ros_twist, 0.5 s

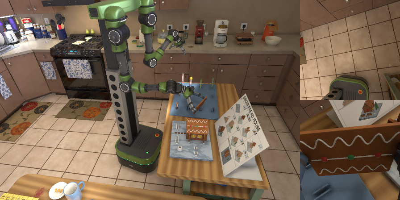R 634 -163 131, 82 -19 -55, -29 -95 -10, 126, tips 0 -73 146, 12 73 146, -12 73 147. L 229 574 206, -26 49 -83, 95 -2 -30, 126, tips 0 83 140, 12 -83 141, -12 -82 142. Base. Camera 809 -1265 942, -37 73 -57, 91 42 -6

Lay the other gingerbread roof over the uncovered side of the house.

right_twist: {linear: {x: 0.007, y: -0.100, z: 0.029}, angular: {x: 0.17, y: 0.29, z: -0.61}}
right_gripper: {position: 0.114}
right_thumb: {thumb_x: 0.000, thumb_y: 0.000, thumb_z: 0.000}
right_index: {index_x: 0.000, index_y: 0.000, index_z: 0.000}
right_middle: {middle_x: 0.000, middle_y: 0.000, middle_z: 0.000}
left_twist: {linear: {x: 0.000, y: 0.000, z: 0.000}, angular: {x: 0.00, y: 0.00, z: 0.00}}
left_gripper: {position: 0.126}
left_thumb: {thumb_x: 0.000, thumb_y: 0.000, thumb_z: 0.000}
left_index: {index_x: 0.000, index_y: 0.000, index_z: 0.000}
left_middle: {middle_x: 0.000, middle_y: 0.000, middle_z: 0.000}
cmd_vel: {linear: {x: 0.000, y: 0.000}, angular: {z: 0.000}}
